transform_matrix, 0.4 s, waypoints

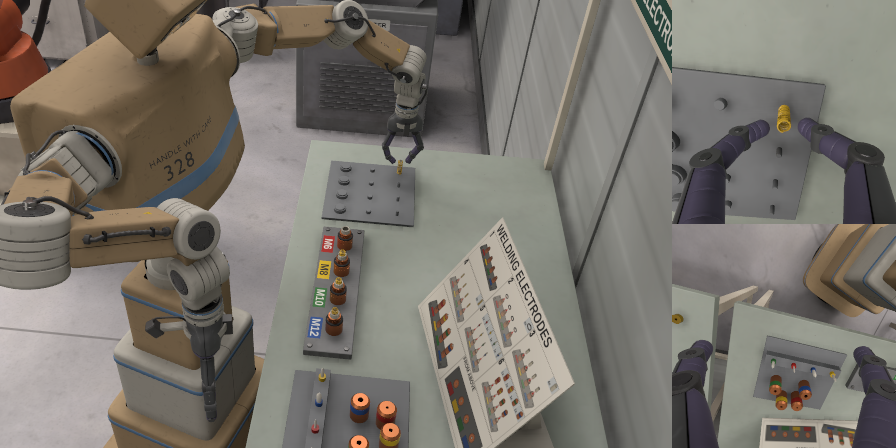R 318 -341 275, 0 0 -100, -50 87 0, 126, tips 0 -74 146, 0 74 147. L 320 637 60, 0 0 -100, 90 44 0, 26, tips 0 21 147, 0 -21 147. Base. Camera 758 -942 1245, -27 70 -66, 92 39 4
right matrix: -0.867 -0.498 0.002 0.318 -0.498 0.867 0.001 -0.341 -0.002 -0.001 -1.000 0.275; gripper: 0.126; thumb: 0.000 -0.074 0.146; index: 0.000 0.074 0.147
left matrix: -0.445 0.896 0.000 0.320 0.896 0.445 -0.004 0.637 -0.003 -0.002 -1.000 0.060; gripper: 0.026; thumb: 0.000 0.021 0.147; index: 0.000 -0.021 0.147
base: 0.000 0.000 0.000

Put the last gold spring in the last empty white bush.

right matrix: -0.867 -0.498 0.002 0.318 -0.498 0.867 0.001 -0.342 -0.003 0.000 -1.000 0.275
left matrix: -0.445 0.895 0.003 0.319 0.895 0.445 -0.003 0.637 -0.004 0.001 -1.000 0.052; gripper: 0.012; thumb: 0.000 0.013 0.146; index: 0.000 -0.013 0.147
